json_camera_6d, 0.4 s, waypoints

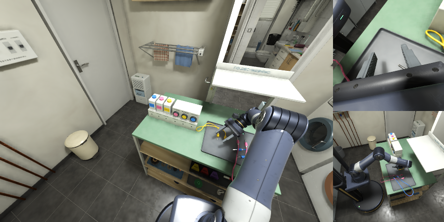R 342 160 701, -74 62 26, -34 -67 66, 57. Base. Camera 671, 0 -74 -67
{"arm": {"position": [0.342, 0.160, 0.701], "rotation": [-0.588, -0.397, -0.705, -0.336, -0.673, 0.659], "gripper": 0.057}, "base": [0.000, 0.000, 0.000]}

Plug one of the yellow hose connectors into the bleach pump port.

{"arm": {"position": [0.358, 0.149, 0.755], "rotation": [-0.594, -0.225, -0.773, -0.576, -0.553, 0.603], "gripper": 0.053}, "base": [0.000, 0.000, 0.000]}
